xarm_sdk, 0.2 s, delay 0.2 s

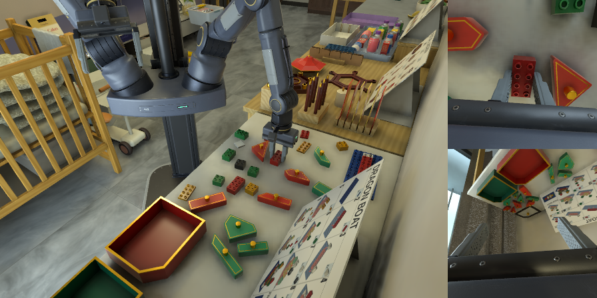R 494 -52 437, 63 12 -77, -19 98 0, 110. L 384 391 19, 0 0 -100, -60 -80 0, 32. Base. Camera 1154 158 692, -78 4 -63, 8 100 -3
right.set_servo_cartesian([493.7, -52.1, 437.0, -179.8, 39.6, -168.9])
right.set_gripper_position(850)
left.set_servo_cartesian([384.3, 391.1, 18.8, -179.9, 0.1, -37.1])
left.set_gripper_position(248)
base.move(0.0, 0.0, 0.0)

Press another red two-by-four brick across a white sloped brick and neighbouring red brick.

right.set_servo_cartesian([493.9, -51.9, 436.9, -179.8, 39.6, -168.9])
left.set_servo_cartesian([384.5, 390.9, 29.9, -180.0, 0.1, -37.1])
left.set_gripper_position(3)
base.move(0.1, 0.0, 0.0)
